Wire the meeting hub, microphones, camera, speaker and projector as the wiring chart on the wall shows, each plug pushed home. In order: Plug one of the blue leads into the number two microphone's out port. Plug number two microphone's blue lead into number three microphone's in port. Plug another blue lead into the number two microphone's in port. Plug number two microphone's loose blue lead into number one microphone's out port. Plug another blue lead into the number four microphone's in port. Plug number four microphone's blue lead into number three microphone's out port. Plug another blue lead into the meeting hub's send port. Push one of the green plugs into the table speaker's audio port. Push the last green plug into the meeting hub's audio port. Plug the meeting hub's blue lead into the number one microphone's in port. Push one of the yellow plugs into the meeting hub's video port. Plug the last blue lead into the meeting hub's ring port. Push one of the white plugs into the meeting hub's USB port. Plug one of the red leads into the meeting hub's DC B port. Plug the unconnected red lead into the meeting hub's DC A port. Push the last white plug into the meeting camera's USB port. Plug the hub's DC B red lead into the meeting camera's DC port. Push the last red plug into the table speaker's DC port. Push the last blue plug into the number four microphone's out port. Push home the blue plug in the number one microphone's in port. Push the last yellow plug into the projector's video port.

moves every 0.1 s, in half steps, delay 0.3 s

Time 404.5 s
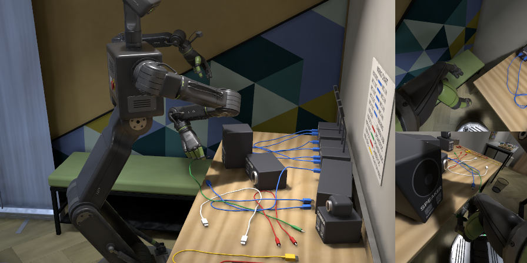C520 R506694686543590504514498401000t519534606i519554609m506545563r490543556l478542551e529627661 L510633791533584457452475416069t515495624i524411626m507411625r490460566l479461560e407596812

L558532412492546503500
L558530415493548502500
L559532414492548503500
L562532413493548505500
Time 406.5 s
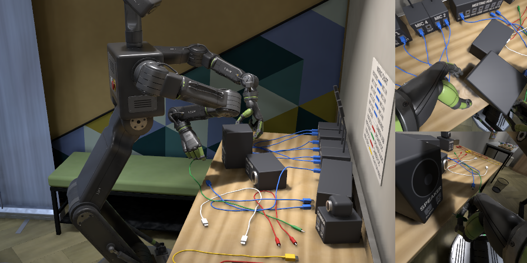C520 R506694686542590504514498401000t519534606i519554609m506545563r490543556l478542551e528627662 L550673707445578471417454533070t515496624i524410626m507410625r490460566l479461560e498602773

hold
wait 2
L498512493
L497528485e505512485
L496536480
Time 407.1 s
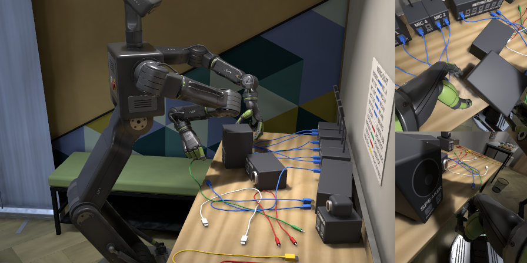C520 R506694686542590504514498401000t519534606i519554609m506545563r490543556l478542551e528627662 L550674707445578471417454533070t515496624i524410626m507410625r490460566l479461560e498602773

L496532480
L490526484
L489514488
hold
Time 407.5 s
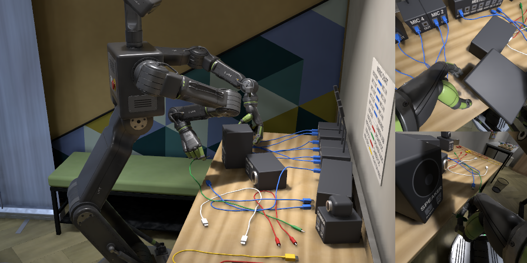C520 R506694686543590504514498401000t519534606i519554609m506545563r490543556l478542551e528627662 L550679705445578471417454533070t515496624i524410626m507410625r490460566l479461560e499605770

hold
hold
hold
hold
